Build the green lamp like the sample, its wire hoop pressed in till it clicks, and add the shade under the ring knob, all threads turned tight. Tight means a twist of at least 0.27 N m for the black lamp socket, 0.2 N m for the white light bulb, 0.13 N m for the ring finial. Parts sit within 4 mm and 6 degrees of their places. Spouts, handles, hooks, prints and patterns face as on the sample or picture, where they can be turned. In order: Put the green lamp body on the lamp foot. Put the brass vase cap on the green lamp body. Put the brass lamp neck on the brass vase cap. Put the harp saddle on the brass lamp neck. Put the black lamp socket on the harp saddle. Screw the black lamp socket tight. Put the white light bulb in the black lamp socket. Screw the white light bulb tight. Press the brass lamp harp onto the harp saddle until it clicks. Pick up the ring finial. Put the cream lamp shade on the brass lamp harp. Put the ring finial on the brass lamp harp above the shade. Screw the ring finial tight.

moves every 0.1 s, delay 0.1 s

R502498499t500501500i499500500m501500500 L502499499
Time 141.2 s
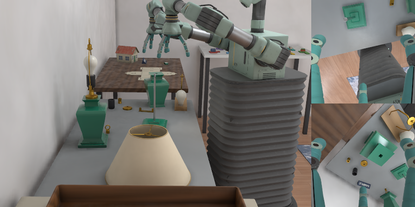C517 R502596820500600500525500403142t500418647i571541647m429541647e525557757 L521584718500600500475500597142t500582647i571459647m429459647e558538660

R505497504501501499500t500509500i492496500m508496500 L504499496500497500500
R510495511503503497500t500512500i490494500m510494500 L507500490500493500500
R520490522507507494500t500511500i491494500m509494500 L513501481500486500500
R530485533511511491500t500507500i499499500m501499500 L520502470500478500500
R539480539514515489500t500506502i488493502m512493502 L528503459500469500500
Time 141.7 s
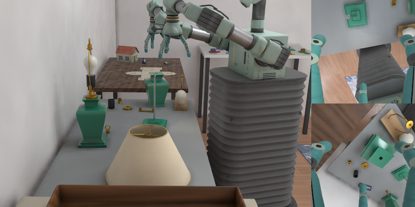C517 R504595823503600503523502403125t500430647i561535647m439535647e525557758 L523584716500600500468500595142t500582647i571459647m429459647e558538657

R544477541515517487500t500496500i497499500m503499500 L535504449500461500500
R546473538516518486500t500499499i498499499m502499499 L539505444500456500500
R548470534516518486500t500500498 L540506441500454500500
R549467530517519485500t500508500i491495500m509495500 L540506440500453500500e530520441
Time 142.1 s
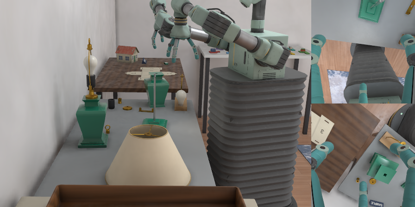C517 R518588836518597516506516401117t500431647i556532648m444532648e523558764 L532586701500600500434500575142t500582647i571459647m429459647e564541640

R549465525518520485500t500523500i471483498m529483498 L540506440500453500500
R549462519519522484500t500501500i502501500m498501500 L541506440500453499500
R549459513519523484500t500494499 L541506440500453499500
R548457506520524484500t500488499 L540506440500453499500
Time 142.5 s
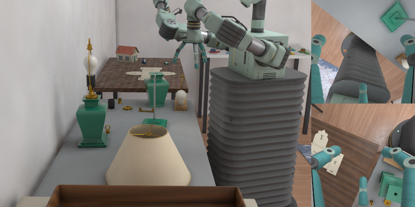C517 R534577846539588528488535407082t500446647i540523647m460523647e522560770 L545588681499600500405499531142t500582647i571459647m429459647e575548620

R546456499521524484500 L540506440499453500500
R541456491522525484500 L540506441499453500500
R537457484522525484500 L540506441500454500500
R531460478522525485500 L540506441500454499500
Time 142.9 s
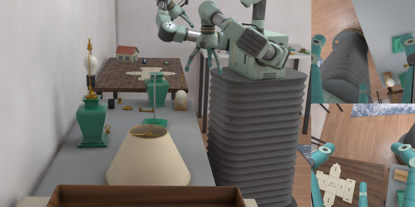C517 R550563846562571533473559424115t500434646i557533647m443533647e520564773 L558591661499600500403499478142t500582647i571459647m429459647e592554604

R526462472523525485500 L540505441500454499500
R521466467523525486500 L541505441500453499500
R515470463524525486500 L540505442499453500500
R510476460524524487500 L540506442499454500500
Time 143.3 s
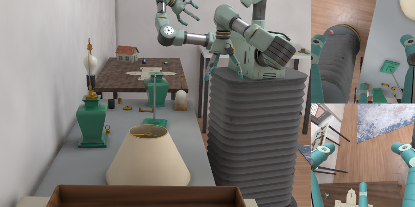C517 R560549837582551528467581451116t500434646i557533647m443533647e519571775 L571593641500600501427500431142t500582647i571459647m429459647e614560593

R505481457525524487500 L540506443499454499500
R500487455526524488500 L537506446500457499500
R495492453526523488500 L533505453500462499500
R492498451527523489500 L525503463500470500500
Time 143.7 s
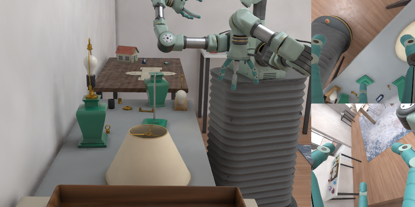C517 R562542823594531515471594485116t500434646i557533647m443533647e519580776 L583595622500600500472500404142t500582647i571459647m429459647e637567589

R489504450527522490500 L518502474499479500500
R488510448527523493500 L511500485499487500500
R487515446527523495500
R489517448524521499500
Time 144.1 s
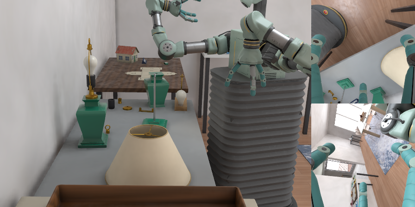C517 R559542805598518498483596521116t500434646i557533647m443533647e519591775 L590596611500600501501501400142t500582647i571459647m429459647e648571589

R492517454519519502500e502518509
R495515461515516505500e501518532
R497514465512515507500e502518569
R496515469511513508500e506511592
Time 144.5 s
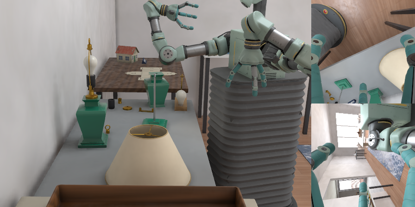C517 R554548788596520481491588547116t500434646i557533647m443533647e520598777 L591597610500600500503500400142t500582647i571459647m429459647e648571589

R495518470510513510500e509499592 L501498502
R493520471510513511500e511489577
R489526467511515514500e512477567
R484534465514517518500e514468563
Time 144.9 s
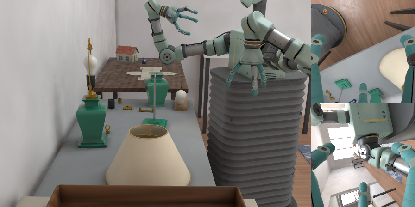C517 R552554777590533471490580559116t500434646i557533647m443533647e523599804 L591596611500600500503500400142t500582647i571459647m429459647e648571589

R477542469515518522500e517459562
R471547477516518525500e518456554
R466549489516517526500e520457548
R463549498516516526500e521460540
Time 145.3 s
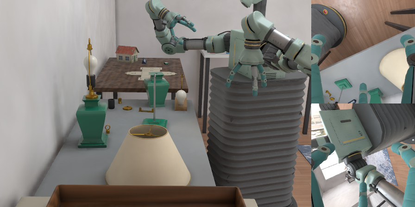C517 R546565767577553464487568572116t500434646i557533647m443533647e527588824 L591597611500600500503500400142t500582647i571459647m429459647e648571589

R461547508516514526500e520466534
R460546515516512525500e517475526
R460542523516510524500
R461540529516508523500
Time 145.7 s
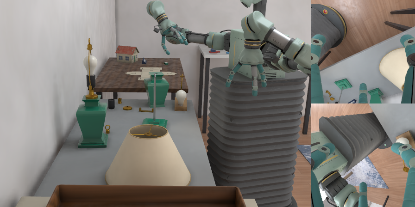C517 R531584767548581466484546587116t500434646i557533647m443533647e534576836 L591596611500600500503500400142t500582647i571459647m429459647e648571589

R463536536515507522500
R464533540515505521500
R467530544516504520500
R468528547516503519500
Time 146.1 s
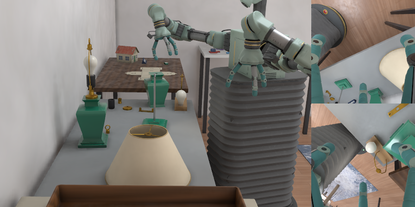C517 R518597778524595479483526595116t500434646i557533647m443533647e539573842 L591596611500600500503500400142t500582647i571459647m429459647e648571589

R473529546515502517500
R477531542513501514500
R486529530509500509500
R493525516505500505500
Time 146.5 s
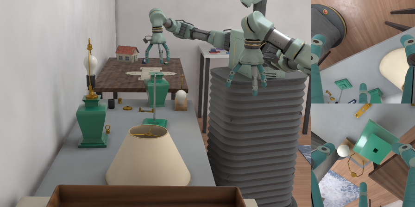C517 R507608793504600495482505598116t500434646i557533647m443533647e545572849 L591596611500600500503500400142t500582647i571459647m429459647e648571589

R499520506
R500517501501500501500
R501511500
hold
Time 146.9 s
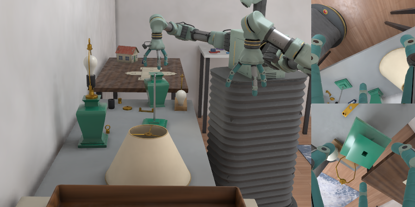C517 R505616797500600500482500598116t500434646i557533647m443533647e547575851 L591596611500600500503500400142t500582647i571459647m429459647e648571589

hold
hold
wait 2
L502498500
R502498501 L502497500
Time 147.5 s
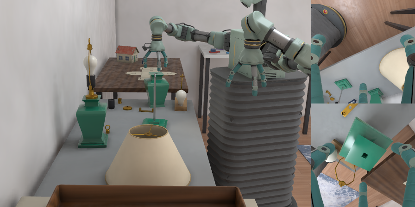C517 R505617797500600500482500598116t500434646i557533647m443533647e547576851 L591596611500600500503500400142t500582647i571459647m429459647e648571589

hold
hold
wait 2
R500504501
R500510501t500506500i498499499m502499499
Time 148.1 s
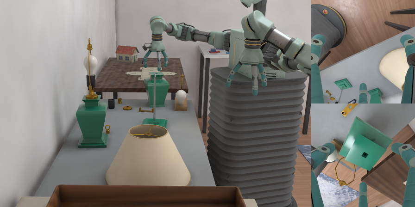C517 R505617797500600500482500598116t500434646i557533647m443533647e547576851 L591596611500600500503500400142t500582647i571459647m429459647e648571589

R500520501i497498499m503498499
R500526501i497498500m503498500
R501528501t500499500
R501524501t500508501i487492501m513492501
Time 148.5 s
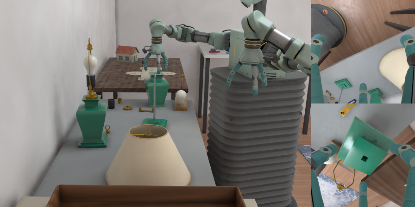C517 R505622798500600500482500598108t500440646i554531646m446531646e547579851 L591596611500600500503500400142t500582647i571459647m429459647e648571589

R501518500t500499500i498499500m502499500
R501513500t500508500i488493500m512493500
R501508500t500497499i504502499m496502499
Rt500498500
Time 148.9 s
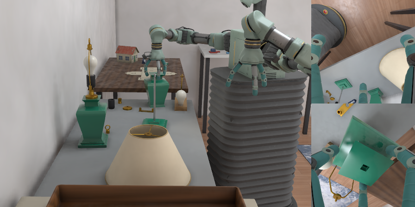C517 R505630798500600500482500598096t500442647i548527647m452527647e548582852 L591596611500600500503500400142t500582647i571459647m429459647e648571589

hold
Rt500504500i496498500m504498500
Rt500507500i495498500m505498500
Ri495497500m505497500
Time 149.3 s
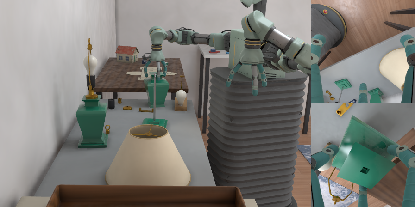C517 R505631798500600500482500598100t500442647i550529646m450529646e548583852 L591596611500600500503500400142t500582647i571459647m429459647e648571589

Ri496497500m504497500
Ri496497500m504497500
Rt500501500i495498500m505498500
Rt500504500i495498500m505498500
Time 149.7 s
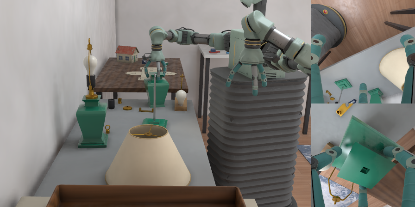C517 R505631798500600500482500598086t500448647i544525646m456525646e548583852 L591596611500600500503500400142t500582647i571459647m429459647e648571589

Rt500505500i495498500m505498500
Rt500505500i496497500m504497500
Rt500505500i496497500m504497500
Rt500505500i496497500m504497500
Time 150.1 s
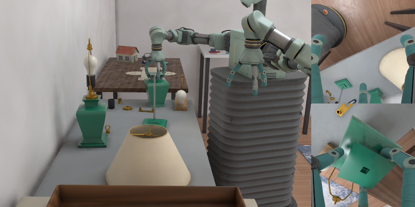C517 R505631798500600500482500598075t500452647i538522646m462522646e548583852 L591596611500600500503500400142t500582647i571459647m429459647e648571589

Rt500505500i496498500m504498500
Rt500505500i496498500m504498500
Rt500505500i499500500m501500500
Rt500505500i500501500m500501500
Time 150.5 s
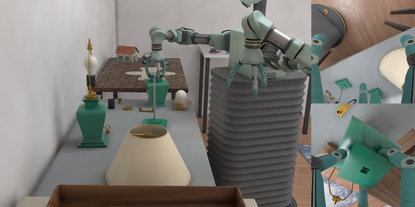C517 R505631798500600500482500598066t500458647i535520647m465520647e548583852 L591596611500600500503500400142t500582647i571459647m429459647e648571589

Rt500505500
Rt500505500
Rt500505500
Rt500505500
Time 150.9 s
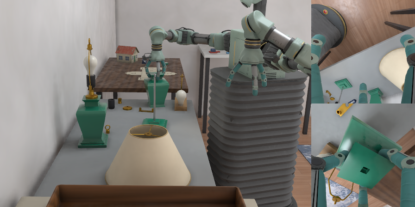C517 R505631798500600500482500598063t500464647i536521647m464521647e548583852 L591596611500600500503500400142t500582647i571459647m429459647e648571589

Rt500501500i499499500m501499500
Rt500513496i482489495m518489495
Rt500525489i466480485m534480485
Rt500534482i457476474m543476474
Rt500531484
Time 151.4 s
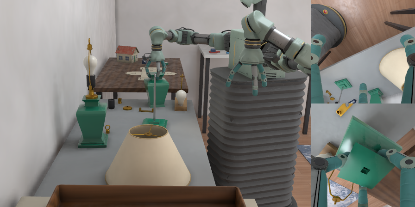C517 R505631798500600500482500598055t500470646i533519646m467519646e548583852 L591596611500600500503500400142t500582647i571459647m429459647e648571589

Rt500528486i458477475
Rm542477475
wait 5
R501497500
Ri457478475m543478475
hold
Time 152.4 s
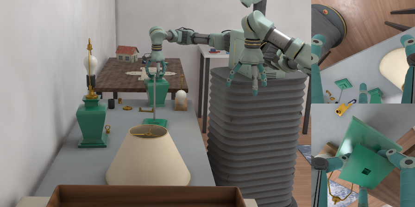C517 R505631798500600501482499598053t500473644i533519646m467519646e548583852 L591596611500600500503500400142t500582647i571459647m429459647e648571589

hold
R501491499
R500482497
R500469489499501500500
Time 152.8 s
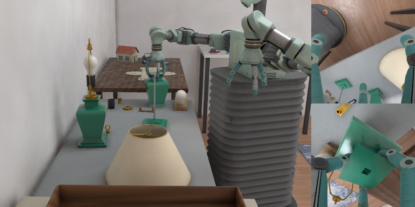C517 R505631798500600501482499598053t500473644i533519646m467519646e548582852 L591596611500600500503500400142t500582647i571459647m429459647e648571589

R500458478499502500500
R500451466500503500500e475483474
R500449458500504500500t500522489i456481474m544481474e471480467
R500450454501504501500
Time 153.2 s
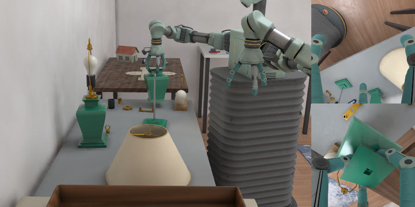C517 R505620792501600500484500599050t500476643i533517646m467517646e544578848 L591596611500600500503500400142t500582647i571459647m429459647e648571589

R500452452501505500500
R500452452501504500500e475465458
R500452452500505500500t500521490i455481473m545481473e478463456
R500452453500504500500e482462456
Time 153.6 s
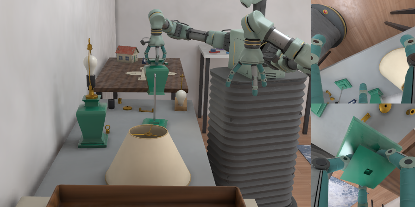C517 R504605776500600501489499599050t500476643i533517646m467517646e534570835 L591596611500600500503500400142t500582647i571459647m429459647e648571589

R500452453500505500500e486459454
R500453453501504500500e489459452
R499452453501505501500e493458451
R500452453501504501500t500520491i454482472m546482472e497458450
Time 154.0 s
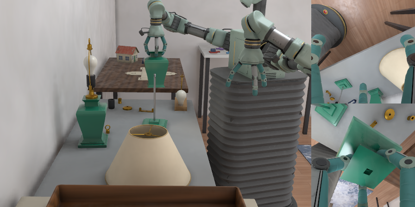C517 R503590761501600501494499600050t500476643i533517646m467517646e529556821 L591596611500600500503500400142t500582647i571459647m429459647e648571589

R500452453500504501500e501456448
R500453453500504500500e505458447
R500453453500505500500e508460444
R500453454500505500500t500519492i453482472e512462442
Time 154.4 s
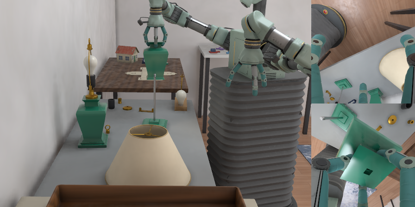C517 R503576745501600502499498600050t500476644i533518646m467518646e528543804 L591596611500600500503500400142t500582647i571459647m429459647e648571589

R499453454500505501500e516463439
R500456452500504501500e521464434
R500462450500504501500e524469429
R500478450500505500500t500518492i454483472m546483472e520483431
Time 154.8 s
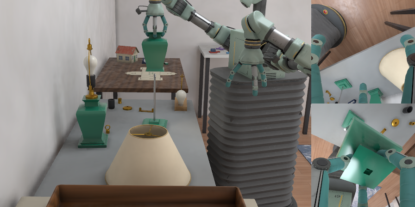C517 R502561729501600502504498600050t500476644i533518646m467518646e533530785 L591596610500600500503500400142t500582647i571459647m429459647e648571589

R499494452500505501500e514497437
R499505461500504501500e508507451
R500508473e504509465
R501504486500502500500t500517492i453483472m547484472e504507478
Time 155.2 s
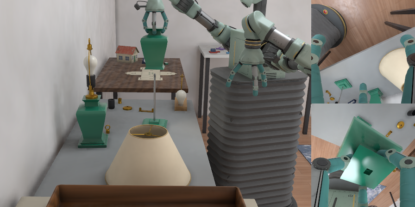C517 R501557712501600502509498600050t500476644i533518646m467518646e538526764 L591596610500600500503500400142t500582647i571459647m429459647e648571589

R502500496500501500500e503503487
Re502501492
Rt500516493i454484473m546484473
hold
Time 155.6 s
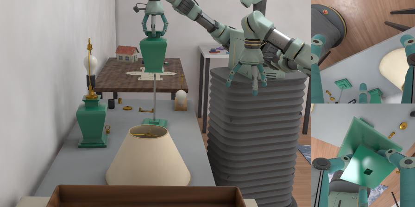C517 R501559708501600502511497599050t500476644i533518646m467518646e538528760 L591596611500600500503500400142t500582647i571459647m429459647e648571589

hold
Rt500515493i453484472m547485472
hold
R503498504t500514494i453485473m547485473
hold
R503498504
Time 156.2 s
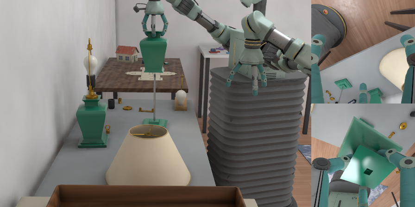C517 R501559708501600503511497599050t500476644i533518646m468518646e538528760 L591596610500600500503500400142t500582647i571459647m429459647e648571589

Ri453486473m546486473
hold
Rt500513495
hold
R502499502i453486473
R503505503502500500500t500512495
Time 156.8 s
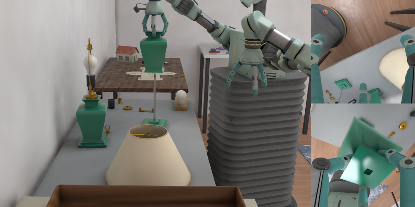C517 R501559708501600503511497599050t500476644i533518646m467518646e538528761 L591596610500600500503500400142t500582647i571459647m429459647e648571589

R503514503503500500500i453487473m547487473
R503529503
R502541503
R502551503
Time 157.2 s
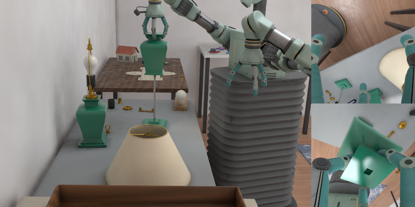C517 R501564709501600505511495599050t500476644i533518646m467518646e536530762 L591596610500600500503500400142t500582647i571459647m429459647e648571589

R502555502t500511496
R502556502
R502555501
R502551501
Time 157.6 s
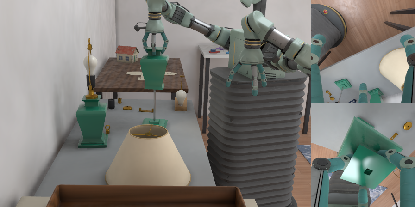C517 R501582709501600505511495599050t500476644i533518646m467518646e527543769 L591596611500600500503500400142t500582647i571459647m429459647e648571589

R502545501
R502536502
R501527502
R502522502
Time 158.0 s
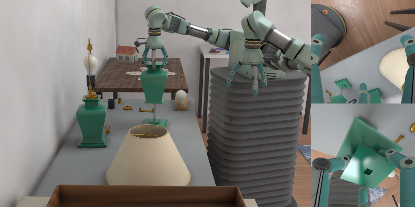C517 R502599709501600505511495599050t500476645i533518646m467518646e523555772 L591596610500600500503500400142t500582647i571459647m429459647e648571589

R501520501
R502521501
R501522501
R501524502e496523499
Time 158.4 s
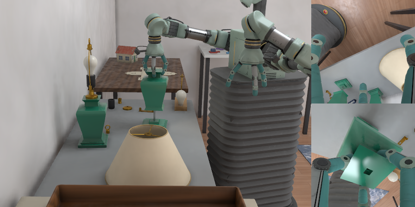C517 R502608709501600505511495599050t500476645i533518646m467518646e521560773 L591596611500600500503500400142t500582647i571459647m429459647e648571589

R501526502e496525498
R501524502e497523499
R502520501e498518498
R502511501e499510497
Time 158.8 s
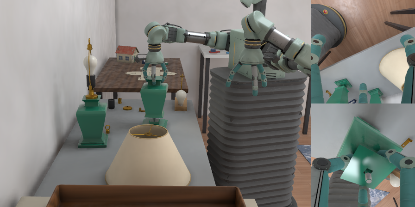C517 R502617709501600505511495599050t500476645i533518646m467518646e520568774 L591596611500600500503500400142t500582647i571459647m429459647e648571589

Re500504498
hold
hold
hold
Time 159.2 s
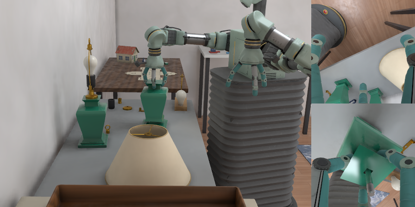C517 R502621709501600505511495599050t500476645i533518646m467518646e519571774 L591596610500600500503500400142t500582647i571459647m429459647e648571589

hold
hold
R500496501
R500495500
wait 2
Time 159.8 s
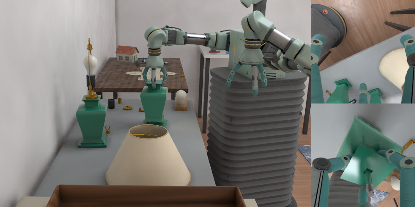C517 R501621709501600505511495599050t500476645i533518646m467518646e519571774 L591596611500600500503500400142t500582647i571459647m429459647e648571589

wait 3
R501498502
R501499502
R501500502
R501500501
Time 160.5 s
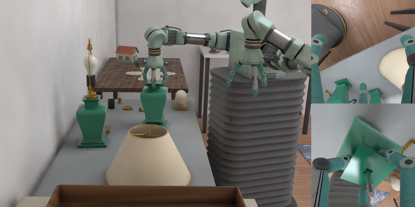C517 R501621709501600505511495599050t500476645i533518646m467518646e519571774 L591596611500600500503500400142t500582647i571459647m429459647e648571589

R501501501
R502502501
R502502501
R502503501t500510496
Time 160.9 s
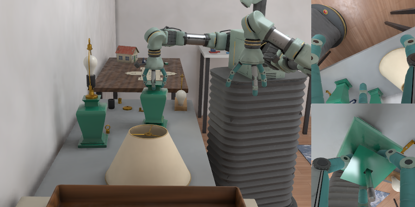C517 R501623709501600505511495599050t500476645i533518646m467518646e519572774 L591596611500600500503500400142t500582647i571459647m429459647e648571589

R501503501
R501503502
R501501502
R501500502
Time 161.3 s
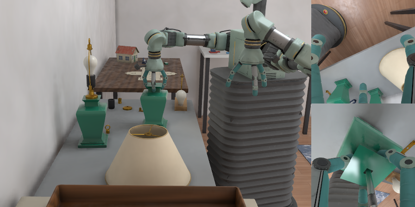C517 R501625709501600505511495599050t500476645i533518646m467518646e519573774 L591596611500600500503500400142t500582647i571459647m429459647e648571589

R501499501
R501499501
R501499501
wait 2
R501496501
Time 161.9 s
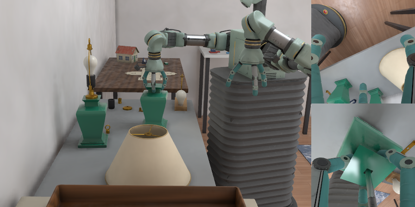C517 R501626709501600505511495599050t500476644i533518646m467518646e519574774 L591596611500600500503500400142t500582647i571459647m429459647e648571589

hold
hold
Rt500510497
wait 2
R501499501t500505498i473490489m527490489
Rt500500499i499500500m501500500
Rt500499500i501501500m499501500
Rt500497500i502502500m498502500
Rt500496500i502502500m498501500
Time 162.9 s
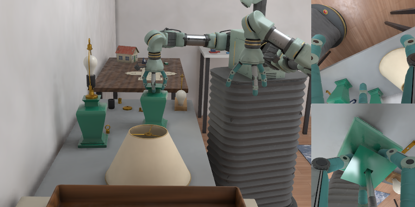C517 R501625709501600505511495599055t500474645i535519646m465519646e519574774 L591596611500600500503500400142t500582647i571459647m429459647e648571589

Rt500487501i506504500m494504500
Rt500478501i513508500m487508500
Rt500474501i517510500m483510500
Rt500481501i511507500m489507500
